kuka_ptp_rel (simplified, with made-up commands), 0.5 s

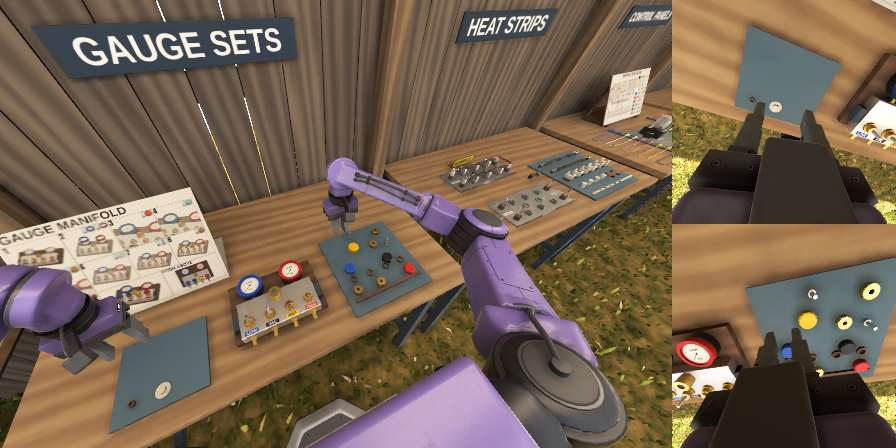R joints 75 43 108 83 -62 -118 76, 574 -241 108, -1 1 -100, 3 -100 -1, 22. L joints 128 72 50 121 68 99 -155, 427 305 143, 0 0 -100, 19 -98 0, 50. Torso joints 784. Base. Camera 124 -32 644, 64 -28 -72, -40 -92 0

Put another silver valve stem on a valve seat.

R: PTP_REL {A1 -3.45, A2 -1.15, A3 1.20, A4 -9.18, A5 -5.94, A6 5.70, A7 -11.26}
L: PTP_REL {A1 0.08, A2 0.12, A3 -0.02, A4 0.09, A5 -0.06, A6 0.07, A7 -0.04}
